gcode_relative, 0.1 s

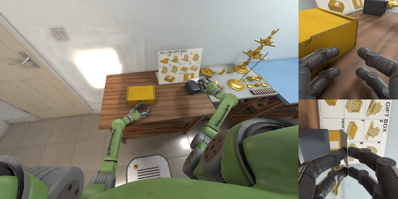R 601 -493 957, 95 9 -31, 31 3 95, 0, tips 18 -6 146, 18 6 146, -18 5 146, -18 -6 146. L 514 -42 815, 58 -76 -28, -79 -61 0, 27, tips 18 21 147, 18 -22 146, -18 -21 147, -18 21 147. Base. Head -8 55. Camera 104 -14 1515, 57 -8 -82, -14 -99 0

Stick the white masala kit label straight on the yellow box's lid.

T1 G91 G1 X1.2 Y26.1 Z-0.4 A0.0 B0.1 C-0.5 S0.0
T2 G91 G1 X-0.1 Y0.6 Z0.1 A0.0 B0.0 C0.0 S26.5
